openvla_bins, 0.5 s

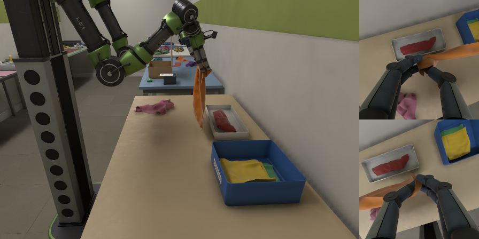R 108 -215 948, 33 89 31, -21 39 -90, 0, tips 0 -5 146, 12 2 147, -12 5 147. L 95 -312 1167, 51 84 17, -34 38 -86, 0, tips 0 6 145, 12 -2 147, -12 -3 146. Base. Camera 524, 0 -91 -40

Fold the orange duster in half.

128 128 128 129 128 127 0 128 128 128 128 128 128 128 128 128 128 128 128 128 128 128 0 128 128 128 128 128 128 128 128 128 128 128 128
